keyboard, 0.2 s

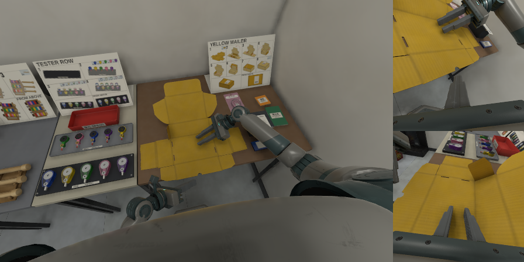R 15 743 408, -71 68 -15, -21 -1 98, 30. L -16 740 183, 68 55 48, 71 -66 -24, 0. Base. Head -12 58. Camera 763, 0 85 53, 100 0 0

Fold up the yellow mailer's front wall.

L> a1 f1 w1
